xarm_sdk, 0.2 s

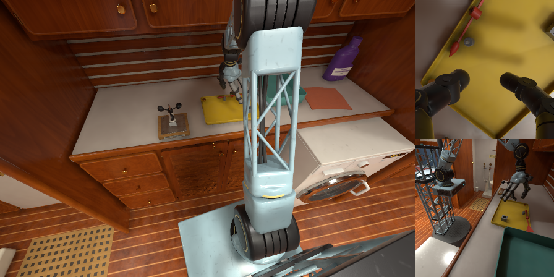R 766 -198 1038, 20 -12 -97, -89 -43 -13, 39, tips 0 -32 176, 30 125 157, 0 30 178, -30 125 157. Base. Camera 13 179 1593, 60 -20 -77, -32 -95 0
arm.set_servo_cartesian([766.2, -198.4, 1038.0, -172.4, -10.9, -65.8])
arm.set_gripper_position(215)
arm.move_thumb(0.0, -31.8, 175.9)
arm.move_index(30.3, 125.0, 156.5)
arm.move_middle(0.0, 30.1, 178.4)
arm.move_ring(-30.3, 124.8, 156.8)
base.move(0.0, 0.0, 0.0)

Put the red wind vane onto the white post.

arm.set_servo_cartesian([783.4, -250.6, 1027.9, -171.4, -9.7, -74.4])
arm.set_gripper_position(216)
arm.move_thumb(0.0, -32.2, 176.0)
arm.move_index(30.3, 125.1, 156.4)
arm.move_middle(0.0, 30.0, 178.4)
arm.move_ring(-30.3, 125.1, 157.2)
base.move(-0.1, 0.0, 0.0)
